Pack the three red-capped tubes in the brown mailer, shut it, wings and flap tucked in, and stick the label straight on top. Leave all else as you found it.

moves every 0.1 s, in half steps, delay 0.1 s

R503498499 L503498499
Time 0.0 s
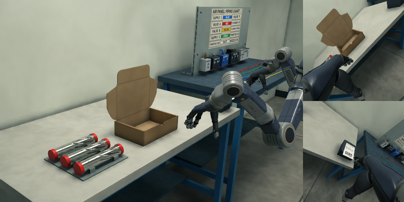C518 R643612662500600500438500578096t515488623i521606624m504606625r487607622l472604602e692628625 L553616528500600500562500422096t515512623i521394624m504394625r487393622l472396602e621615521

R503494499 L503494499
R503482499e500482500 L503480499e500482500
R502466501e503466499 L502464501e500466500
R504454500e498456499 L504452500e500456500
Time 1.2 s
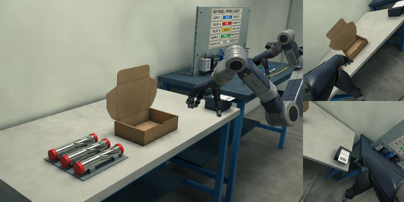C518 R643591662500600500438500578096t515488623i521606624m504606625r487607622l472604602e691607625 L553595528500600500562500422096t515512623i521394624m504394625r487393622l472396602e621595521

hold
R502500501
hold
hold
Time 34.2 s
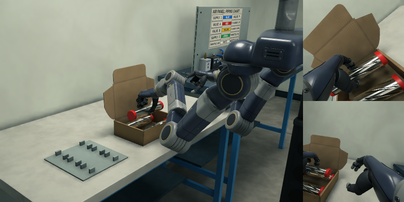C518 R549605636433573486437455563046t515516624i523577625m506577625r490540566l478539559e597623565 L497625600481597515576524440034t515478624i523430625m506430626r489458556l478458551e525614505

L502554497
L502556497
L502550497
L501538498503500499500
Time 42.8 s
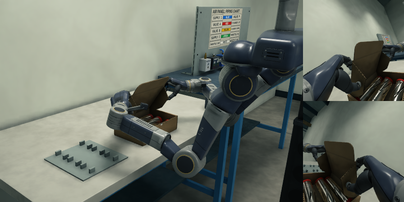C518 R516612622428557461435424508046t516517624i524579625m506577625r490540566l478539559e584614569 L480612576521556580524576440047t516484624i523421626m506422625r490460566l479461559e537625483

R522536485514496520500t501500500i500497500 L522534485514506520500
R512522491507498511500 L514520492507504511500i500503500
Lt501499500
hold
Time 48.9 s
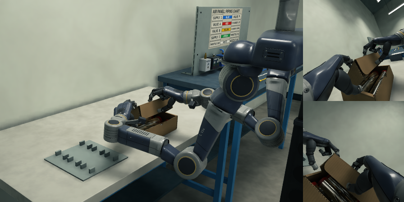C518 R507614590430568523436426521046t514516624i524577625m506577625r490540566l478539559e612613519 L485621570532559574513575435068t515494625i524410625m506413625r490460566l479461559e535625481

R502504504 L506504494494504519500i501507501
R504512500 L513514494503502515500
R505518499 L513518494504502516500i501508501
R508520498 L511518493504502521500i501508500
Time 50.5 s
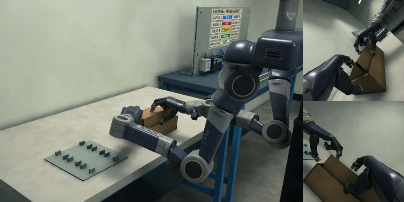C518 R510625587430567523436426521047t515515625i524577625m506577625r490540566l478539559e619615519 L486628567500572569474567430067t515494625i524413625m506412625r490460566l479461559e541627479

R519496506e488480477 L505510496499498513500
R535494511e481466464 L505514496500496525500
R544494511e480464466 L506516494498496531500
R544500511t500498500e485470473 L507518495499494534500
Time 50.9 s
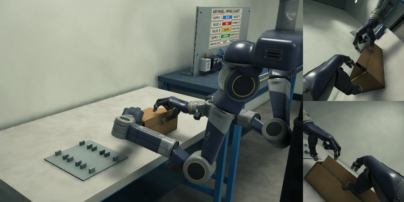C518 R514624588430567523436426521042t515521624i524577625m506577625r490540566l478539559e617611515 L486630566492572569469564430066t515494625i524414625m506412625r490460566l479461559e544628479

R533512510t500495501e489482487 L506520497501492535500
R518524508t501495501e490492497 L506518497502492533500i500505500
R506530506e484494500 L505518496503492527500i500504500
R499528506e475492500 L504518498504494521500i500503500
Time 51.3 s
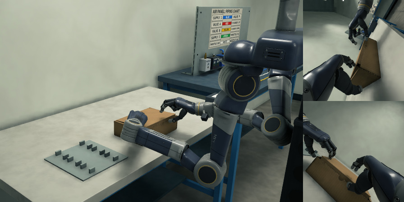C518 R521627590430567523436426521044t515518624i524577625m506577625r490540566l478539559e615607511 L487633565470567568457555428065t515494625i524416625m506412625r490460566l479461559e553630479

R491516508t500499500e468492503 L501516498504496514500t500499500i500502500
R486502513e467492506 L501512498502498508500
R482498515e467494509 Li500502500
R485500514e472494509 L501504503500500500500i501503500
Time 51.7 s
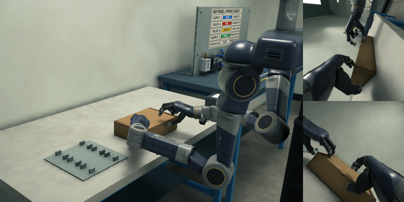C518 R519631592430567523436426521046t515517625i524577625m506577625r490540566l478539559e609605512 L487636564461561569453552428066t515494625i523414625m506412625r490460566l479461559e559631479

R493500508e484496504 Li501503500
Rt499503500
Rt498504500
Li501502500
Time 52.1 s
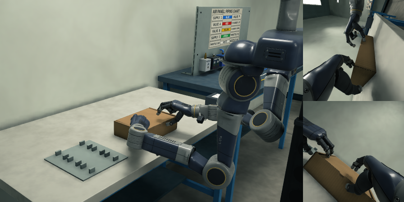C518 R518631594430567523436426521049t516513625i524577625m506577625r490540566l478539559e605604513 L487636564461560570453552429066t515494625i523414625m506412625r490460566l479461559e559631479

Rt499503500
Rt499499500i499505501m500495498
Rt499490501i497515501m499482487
Rt499481500i495520500m499470469
Rt499478498i494522497m500475460
Rt500484498i495514497m501486469 Li502502501
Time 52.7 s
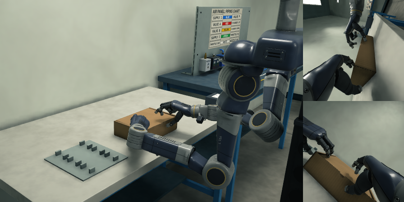C518 R517631594430567523436426521056t515504625i521592627m505557610r490540566l478539559e605604513 L487636565461560570453552429066t515494625i523413625m506412625r490460566l479461559e559631479

R502498501m501495484
Ri498502499m501498493
Rm500500494
Li501502500
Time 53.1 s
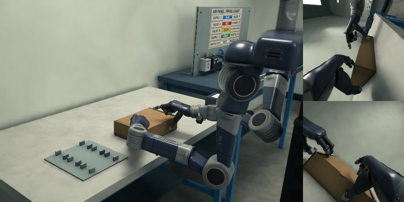C518 R517631594430567523436426521071t515488623i516605624m506543578r490540566l478539559e605604513 L486636564461560570453552429066t515494625i524413626m506412625r490460566l479461559e559631479

Rt500504501i500496501
R517486503t500515501i500483502 L502486504
R536470505t500516501i500482502e488474484 L502460504t500499500i501500500m500502500
R560464516499502502500t500513500i500486500e475466483 L499448506492502498500t500491500i499498500m500510500
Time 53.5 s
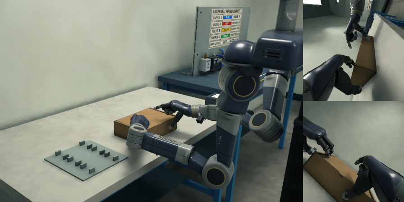C518 R519629595430567524436426521057t516497625i515594625m506544574r490540566l478539559e604602511 L486634565461561569453552428065t515494625i525414626m506412625r490460566l479461559e557631479

R578466533501504503500t500512500i500488500e471474495 L492456509485502494500t500489500m500512500
R585476549501506503500t500514500i500488500e479500513 L485468514476504489500t500489500m500512500
R585486558501506503500t500514500i500488500e491526527 L481472517471504486500t500490500i500499500m500512500
R584492562502506504500t500511500i500488500 L479476520468504484500t500490500m500511500
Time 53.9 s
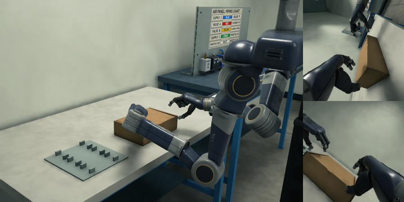C518 R534623601429566526438425523035t516512624i515580625m506544574r490540566l478539559e600599511 L484626566465570563454546424051t515484625i524412626m506424625r490460566l479461559e548629479

R586494563502508504500t500509500i500489500 L477476519468506484500t500490500i500499500m500505500e399456507
R586494563501508503500t500508500i500495500 L479476520468506484500t500497500m500504500
R584492562501508503500t500503500i500496500 L479478520468506484500t500497500i500499500
R584494562502508504500t500503500 L479478520469506485500t500495499i500503500m500504499r500500499
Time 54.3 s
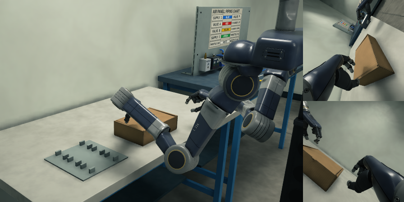C518 R552621615430564531441423525016t515524624i515567625m506544574r490540566l478539559e600609521 L479622570478587544456531416036t515473625i524411626m506433625r490460566l479461559e526619481

R584494562501508505500t500503499i500495499e489538567 L477478519468504487500t500500499i500499500m500501500r500501500
R585494560501508505500t499500500i500499500e479532578 L478478522467504486500t500499500i500507500r500500501
R584494562502508504500t500503499i500496499e484530585 L478478522468506484500i500510499r500500501
R584494562501508503500t500508498i501492498m500500498r500501498l501500498e505534584 L479478520469506485500m500499500
